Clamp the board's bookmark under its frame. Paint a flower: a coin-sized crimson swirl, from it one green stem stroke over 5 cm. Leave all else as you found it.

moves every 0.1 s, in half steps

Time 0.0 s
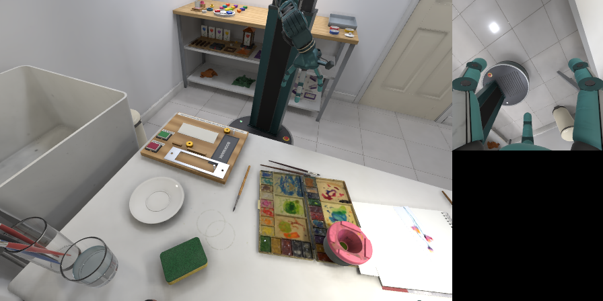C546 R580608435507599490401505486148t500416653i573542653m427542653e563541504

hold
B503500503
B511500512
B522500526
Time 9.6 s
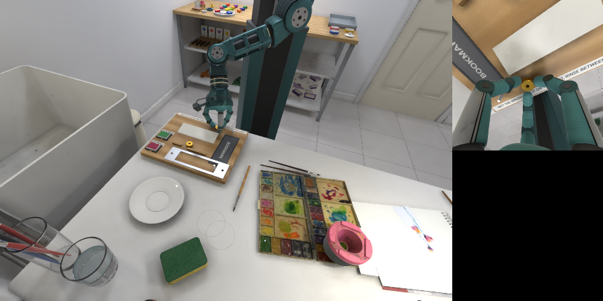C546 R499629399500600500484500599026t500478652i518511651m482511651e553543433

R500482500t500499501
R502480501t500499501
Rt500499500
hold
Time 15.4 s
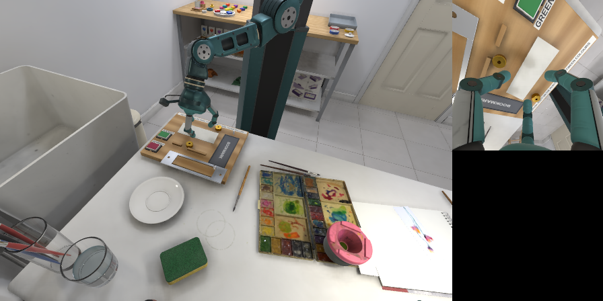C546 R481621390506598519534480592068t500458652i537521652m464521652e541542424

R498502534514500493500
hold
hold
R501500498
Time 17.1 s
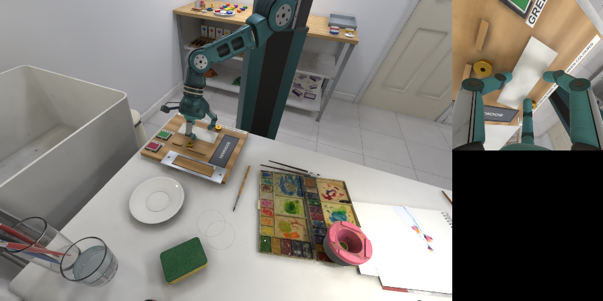C546 R481628392507597522534477591058t500463652i532519652m468519652e536540423

Rt500508500i493496500m507496500
Rt500503500i495497499m505497499
R501504503502500501500t500505499i493496498m507496498
hold
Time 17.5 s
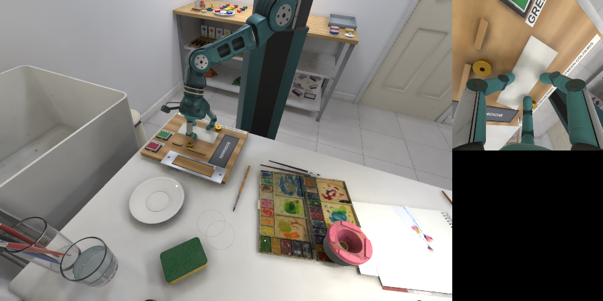C546 R481628392507597522534477591050t500466653i528516652m472516652e537540423

hold
Rt500506498
hold
R502502501
R502496501
R500486500
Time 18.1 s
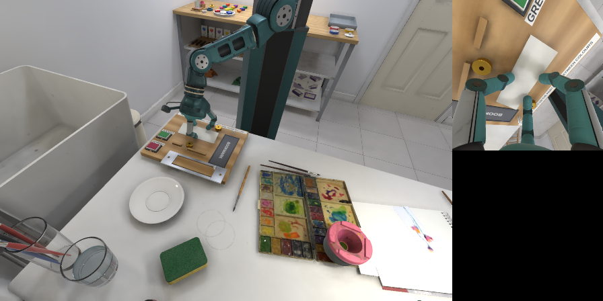C546 R481627392507597523534476591048t500465652i527516652m473516652e537540423

R498472499
R500466500
R502476501
hold
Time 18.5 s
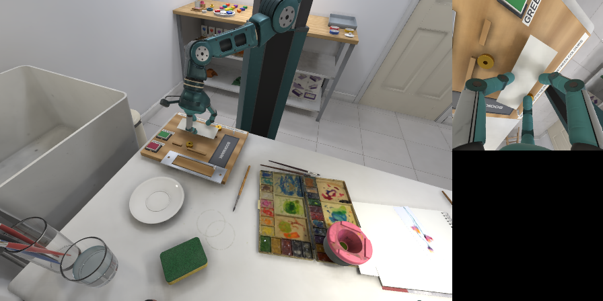C546 R481622393506597523534476591048t500465652i527515652m473516652e539541424

hold
hold
hold
R515494487494472495500
R529490476487442490500
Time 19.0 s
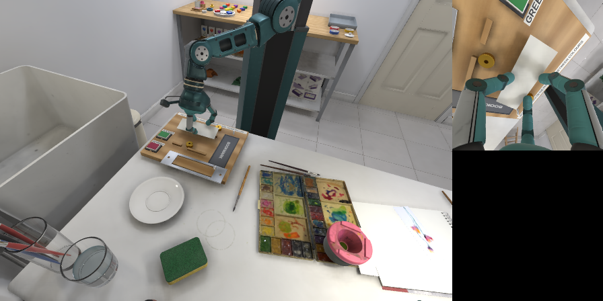C546 R482622392506597522528477593048t500465652i527515652m473516652e539541424

R536490470485428489500
R534492469484428491500
R535496467484426491500
R534500469486426492500
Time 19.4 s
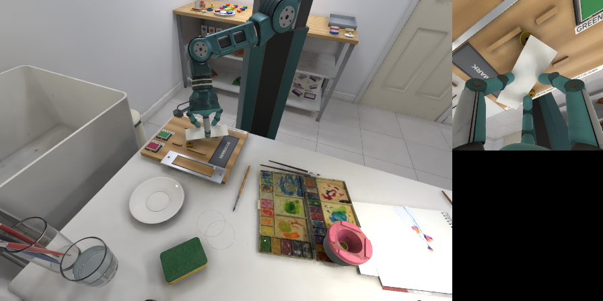C546 R490620385503599514475487596048t500465652i527515652m473516652e539541423

R534502469487428494500
R536504470487428494500
R536508470488428497500
R533512471487430499500
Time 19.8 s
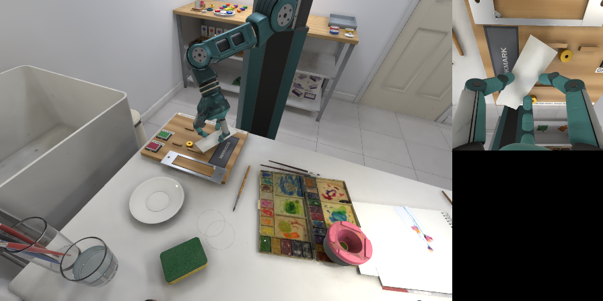C546 R497621378501600506430496571048t500465652i527515652m473516652e536539419

R529518474489436500500
R523522478492448499500
R517530486496464500500
R511534490496478500500
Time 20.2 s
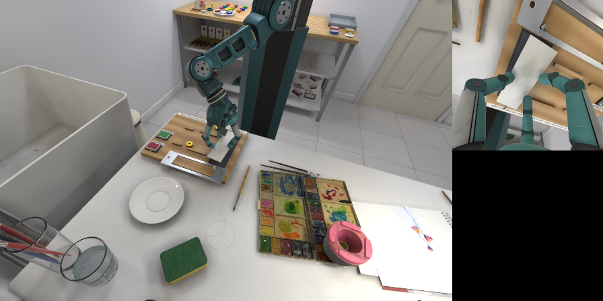C546 R502626373500600501408500540048t500465652i527515652m473516652e533536414

R504522495498488499500
R501508498500496500500
hold
hold
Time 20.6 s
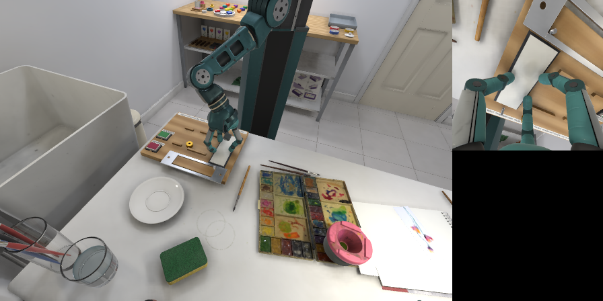C546 R502629373500600500406500535048t500465652i527515652m473516652e530535412

hold
R501500503498502499500
R501502503
R502504501
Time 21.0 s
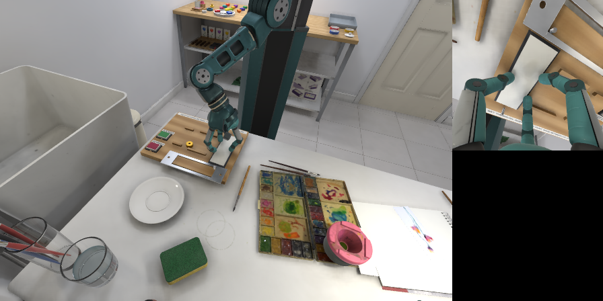C546 R503629373500600499407501536048t500465652i527515652m473516652e530535412

hold
hold
R500500500
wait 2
Rt500504499i498499499m502499499
Rt500499500i503502500m497502500
Rt500496500i507504501m494504501
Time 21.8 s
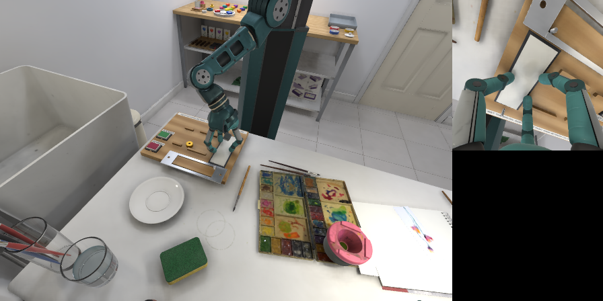C546 R503630373500600499407501536049t500465652i527516652m473516652e530535412

Rt500496500i508504501m493504501
hold
Ri502501500
Rm498501500
Rm498501500
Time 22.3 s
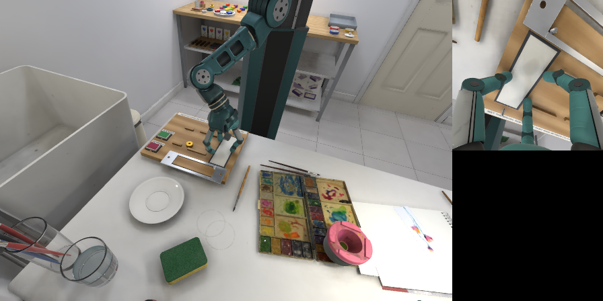C546 R503630373500600499407501536061t500461652i534520653m467519652e530535412

R500492500
R500484500
R500474500m501500500
R499468502
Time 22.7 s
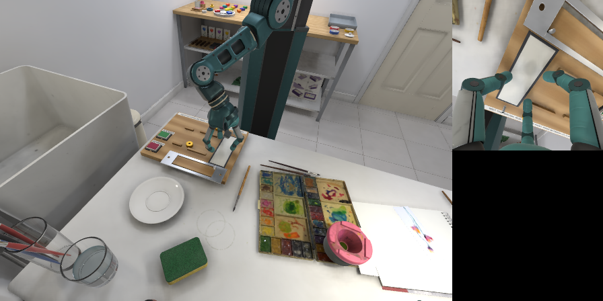C546 R503627373500600499407501536062t500461652i534520653m465520652e532536414

R501476503
R500492500
hold
hold
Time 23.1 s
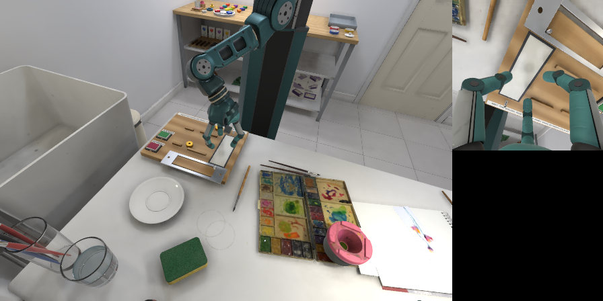C546 R503624373500600499407501536062t500461652i534520653m466520652e534537415

R500500500
hold
R492494494497518503500t500494500i505503500m495503500
R473486481488550508500t500490500i508505500m492505500
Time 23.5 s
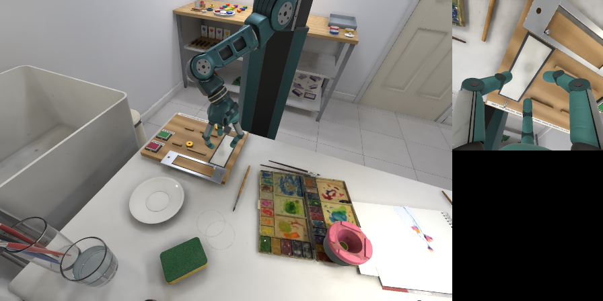C546 R502623373499600498408500540063t500460653i535520653m465520652e535538415

R460482473482576510500
R454484470483586508500m495503500
R455488469486586502500
R451494467488586497500
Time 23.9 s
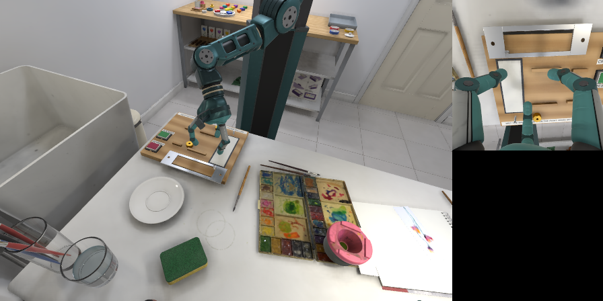C546 R493620366491599490445503583080t500451652i542524653m458524652e540541421

R451502467493586492500
R451506467496586489500
R453512468502586486500
R452518465506586483500
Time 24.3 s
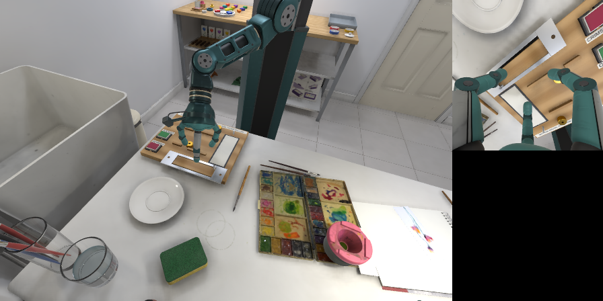C546 R483621360494600493504507600081t500451652i542524653m458524652e536539417

R462516472506566487500
R481506485502534495500
hold
hold
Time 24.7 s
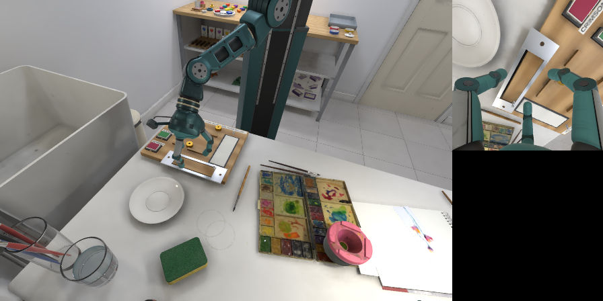C546 R478623356499600497535504594081t500451652i542524653m458524652e530534410

hold
hold
R500522500
R500542500
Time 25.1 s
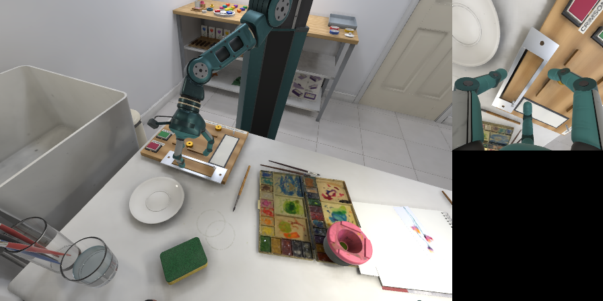C546 R478625356499600496534504594081t500451652i542524653m458524652e529534410

R500538500
R500522500
R499510502
hold
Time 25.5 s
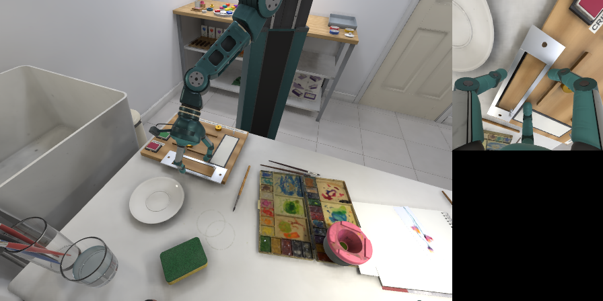C546 R478630356499600497534504594081t500451652i541524652m457525652e522527404

Ri501501500
hold
Rt500503500i498499500m503499500
R504504502500500500500t500509500i493496500m507496500
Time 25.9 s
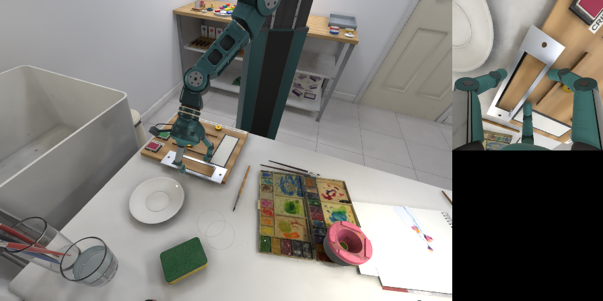C546 R478630356499600497534503594080t500452653i541524652m457525652e522527404

Rt500512500i490494500m510494500
Rt500512500i490494500m510494500
Rt500505500i491495500m510494500
Rt500502499i498499500m501500500
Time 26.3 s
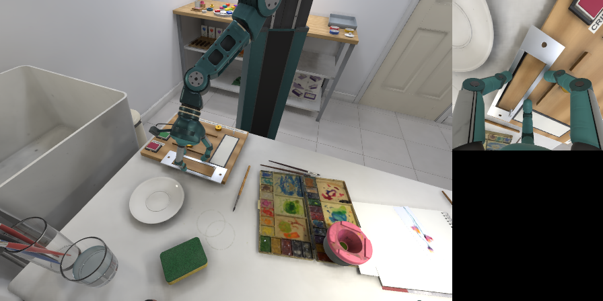C546 R478630356498600497535504594064t500460653i535520653m465520652e522527404

Rt500506498i494497499m505497499
Rt500509498i492495498m507496498
hold
R503498499
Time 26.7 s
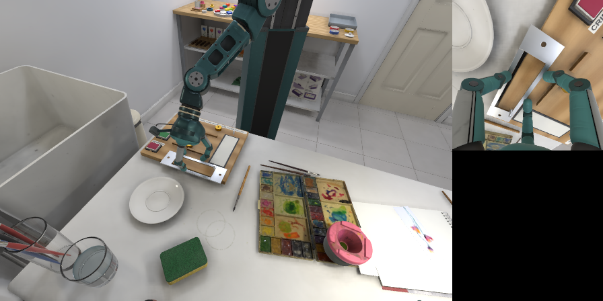C546 R478630356498600497535504594063t500459653i534519652m466520652e522527404

R503488499
R503470499
R500456500
R499466502
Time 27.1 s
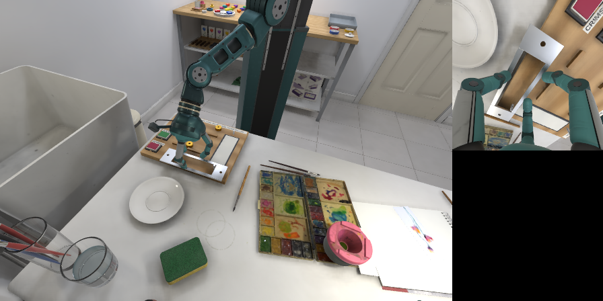C546 R478625356499600497534503594061t500459653i532519652m467519652e529534410

hold
hold
hold
hold
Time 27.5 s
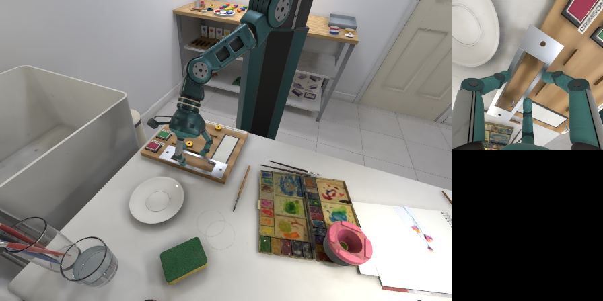C546 R478623356499600497534503594061t500459653i532519652m467519652e530534410

R502498501
R505494504502484501500
R509490509503456503500
R509488509504434506500
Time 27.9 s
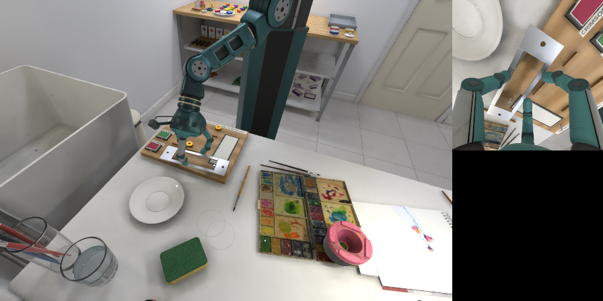C546 R479622357498600498521502598061t500459653i532519652m467519652e530535411

R511488509505428509500
R511486509505428509500
R513488510506426507500
R511490509506426507500
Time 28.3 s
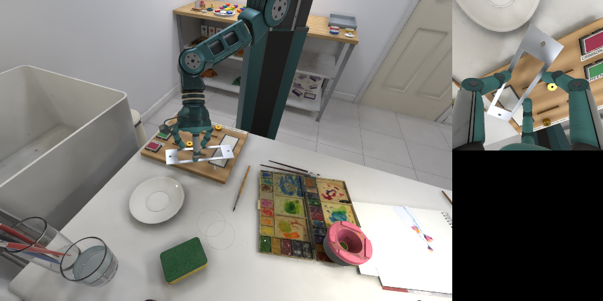C546 R481620359492600499469498595061t500459653i532518652m467519652e529534411

R512490508506428507500
R515492507506428505500
R515494507505428504500
R515496507505428504500
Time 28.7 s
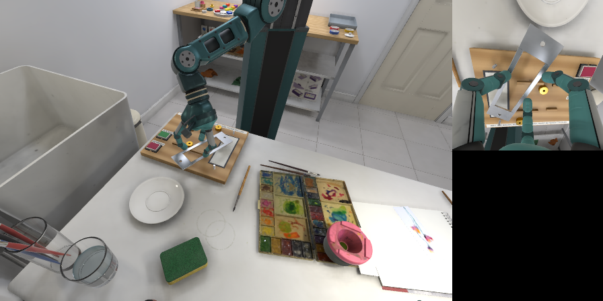C546 R484618361488599498426493566061t500459653i532518652m467519652e526531409

R515496505506428507500
R516496503506426507500
R518500504506426505500
R516500503505428504500
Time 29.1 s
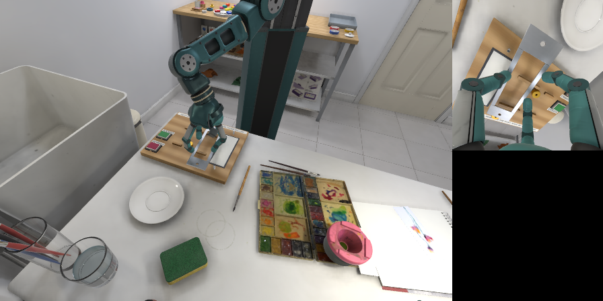C546 R487618362486599494403487519061t500458653i532518652m467519652e524529405

R518502504505428504500
R518502504506428505500
R521504503507426503500
R520504505507428503500
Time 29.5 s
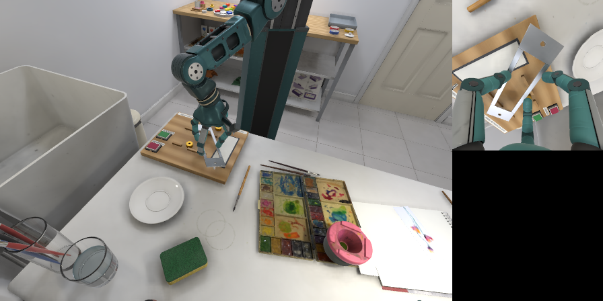C546 R491619362486599491407484467061t500458653i532518652m467519652e525527401

R522504505507428503500
R524504506505428504500
R523502508505426504500
R523500508507426503500
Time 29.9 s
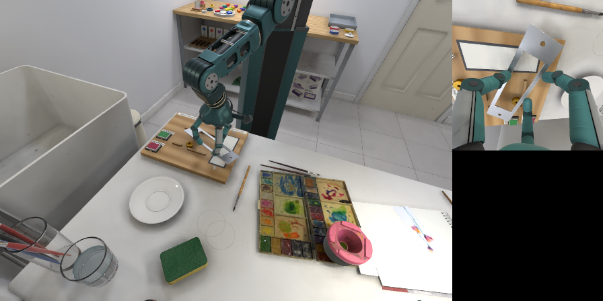C546 R495619364489599488437484424061t500458653i532518652m467519652e531530400

R523498508507428503500
R524500511507428503500
R524500511507428503500
R524500511508426501500
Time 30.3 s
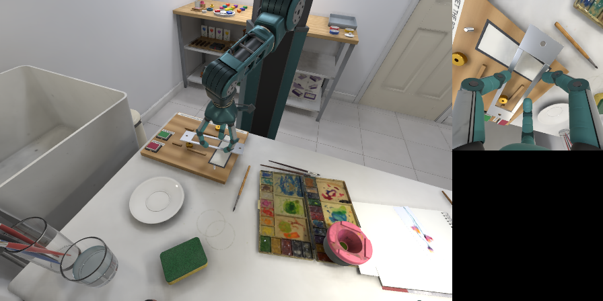C546 R500619366493599489484488402061t500458653i532518652m467519652e538535403

R521502512506428501500
R520504514505428502500
R521504516507428503500
R523504517508426501500
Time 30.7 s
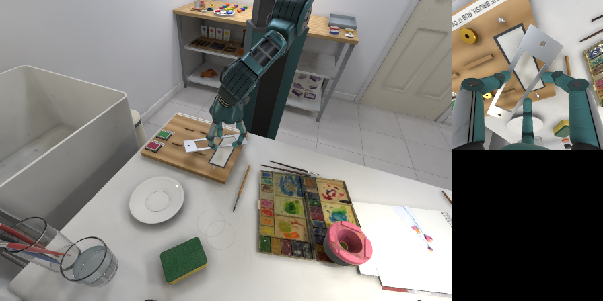C546 R504620368497600491536493407061t500458653i532518652m467519652e546539409

R520506518508426501500
R520508518506428501500
R518508519506430501500
R517510516506434501500
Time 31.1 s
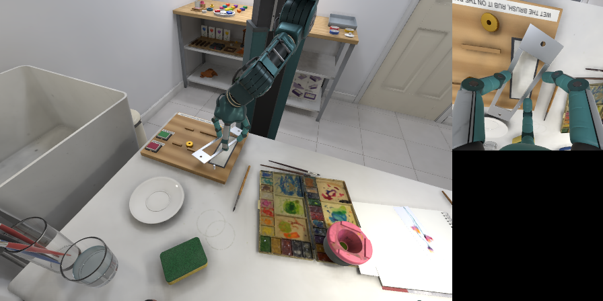C546 R509621372500600496578497437061t500458653i532518652m467519652e553543418

R515514516505440502500
R512514512504458502500
R506508507502480501500
hold
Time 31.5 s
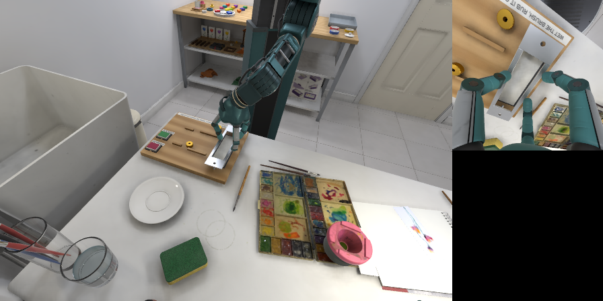C546 R511624375500600499593500464061t500458653i532518652m467519652e557545424

hold
hold
R500500500
R501504498
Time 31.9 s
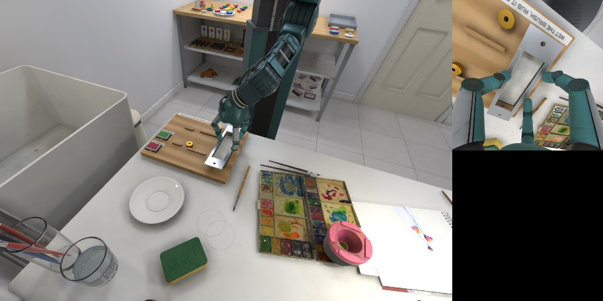C546 R511624375500600499593500464061t500458653i532518652m467519652e557545424

R499512497
R498520499
R500522500
R502520501
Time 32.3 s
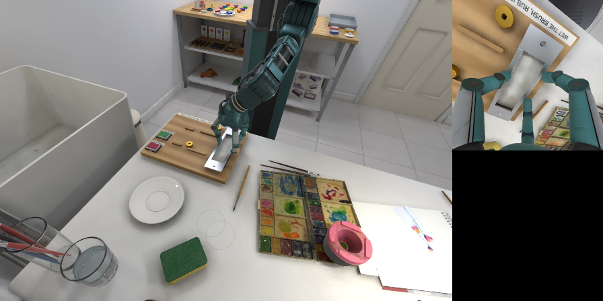C546 R511627374500600499593500464061t500458653i532518652m467519652e556544422

hold
hold
R500500500
hold
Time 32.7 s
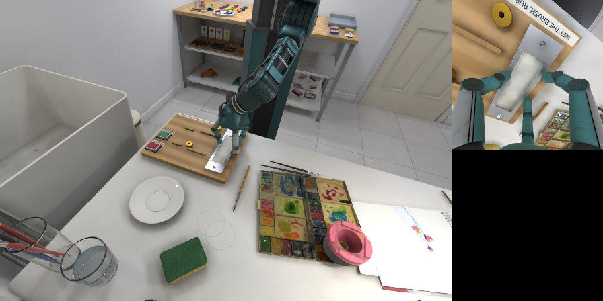C546 R511629374500600499593500464061t500458653i532518652m467519652e556544422

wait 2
Rt500507498i497498499m502499499
Rt500501499i503501500m498501500
Rt500497499i506504500m494503500
Ri507504500m494504501
Rt500496500
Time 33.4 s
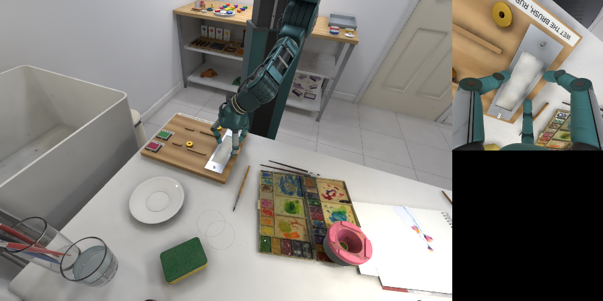C546 R511629374500600499593500464069t500457652i536521652m463521652e556544422

Rt500499500
hold
hold
R500492500
R500484500
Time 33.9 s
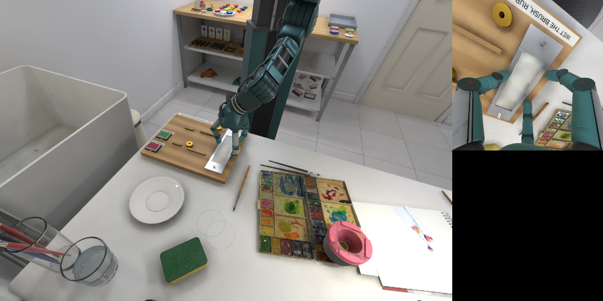C546 R511628374500600499593500464073t500455652i539522652m461522653e556544422

R500474500
R500468500
R500476500
hold
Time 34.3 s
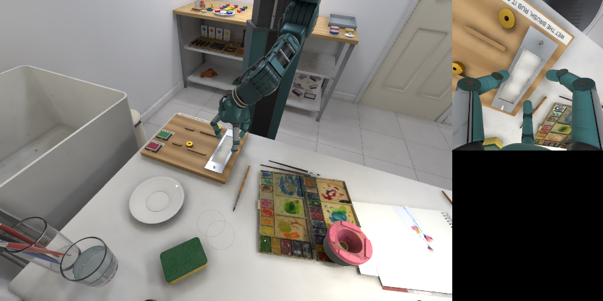C546 R511623374500600499593500464073t500455652i539522652m461522653e557545424

hold
hold
R486490531492516507500t500505500i495497500m505497500
R471482564487532514500t500511500i491495500m510494500
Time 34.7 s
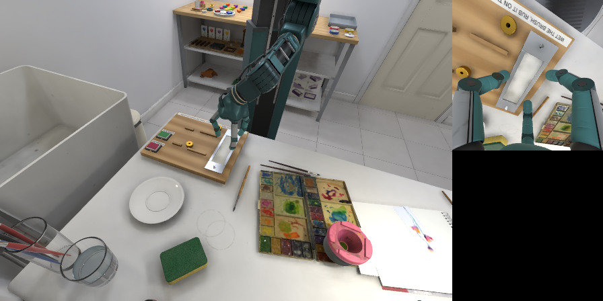C546 R509622378497600496591502458068t500458652i537521652m463521653e558545426

R464486585489540510500t500512500i490494500m511494500
R463496582497540503500t500512500i490494500m511494500
R461512577506540492500t500501500i499499500m502499499
R462522569512536483500t500504499i495497499m506496498
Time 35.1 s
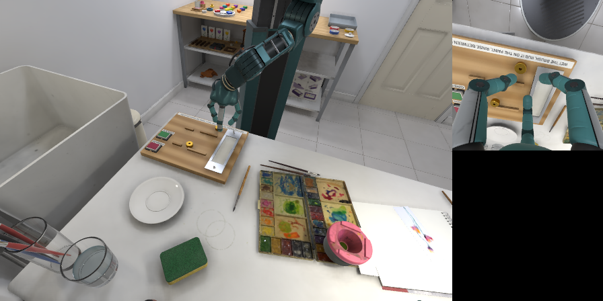C546 R501622395496600496575500434047t500468652i528516652m473516652e560546432

R475516541510522487500t500502500i498499500m502499500
R491506516t500504500i496498500m503498500
R501500503502502501500t500503501i497498501m502499501
Rt500501500i498499500m502499500
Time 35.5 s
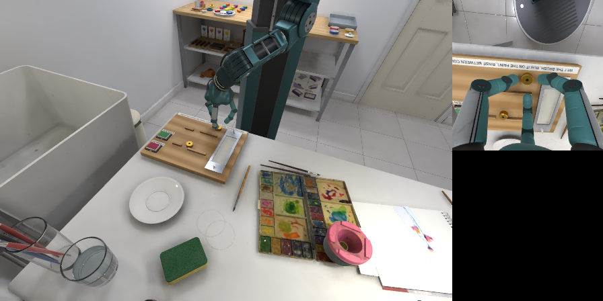C546 R499623399500600500570500428038t500473652i524514652m476514652e557545430

Rt500505499i493496498m507496498
R501502498t500502500i498499500m501499500
R498516499t500504499i495497499m504498499
R496530498t500498501i502501501m497502501
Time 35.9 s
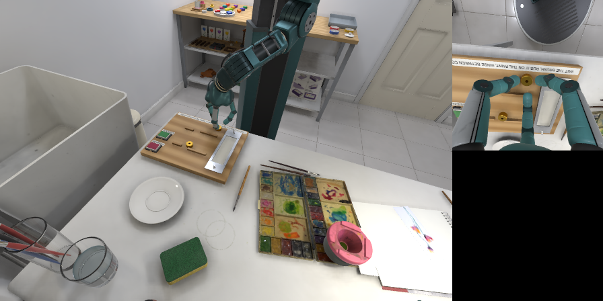C546 R499626399500600500570500428030t500476652i520512652m480512651e557545430

R498532499
R500524500
R502512501
R500504500
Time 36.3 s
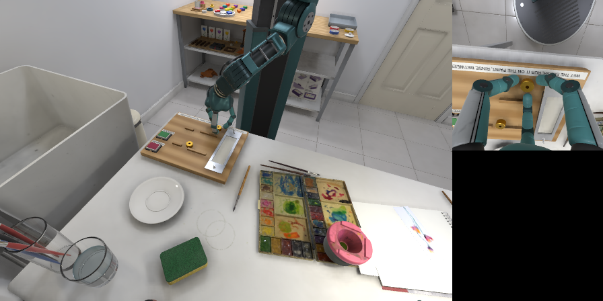C546 R499630399500600500570500428036t500474653i522513652m477513652e555545428

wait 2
Rt500504500i498499500m502499500
Rt500506500i493496500m507496500
Ri492495500m509495500
Rt500506500i496498500m504498500
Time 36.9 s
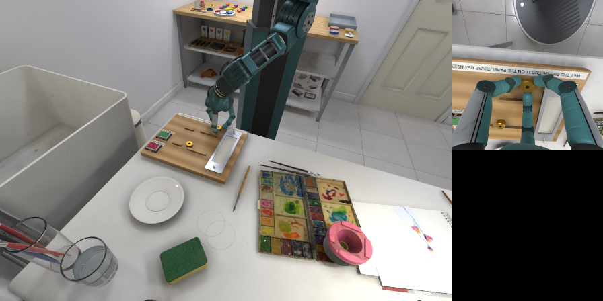C546 R499630399500600500570500428025t500479653i517510653m482510652e555545428

Rt500505500i496498500m504498500
Rt500506497i493496496m507496496
Rt500511494i485491491m515491491
Rt500515491i479488487m521488487
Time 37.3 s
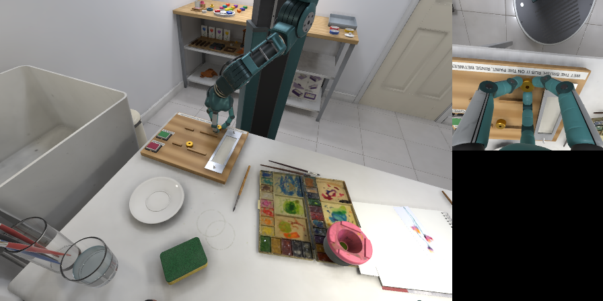C546 R499630399500600500570500428020t500481652i515509652m484509652e555545428

R500498500i481489488m519489488
R500490500
R503482499500496500500t500514493
R508474497500480500500
